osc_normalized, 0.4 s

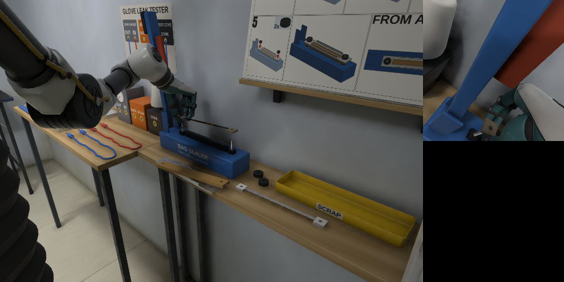R 614 -306 119, 0 -7 -100, 77 -63 4, 16, tips 15 30 125, 23 61 126, 6 61 125, -10 43 56, -22 42 51. Base. Camera -237 -477 424, 91 9 -41, 8 -100 -3

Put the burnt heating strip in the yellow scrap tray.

[-0.224, -0.325, 0.110, -0.353, -0.418, 0.017, 0.98, 0.000, -0.012, 0.006, 0.003, 0.015, 0.006, 0.005, 0.013, 0.007, 0.000, 0.000, 0.000, 0.000, 0.000, 0.000, 0.000, 0.000, 0.000]
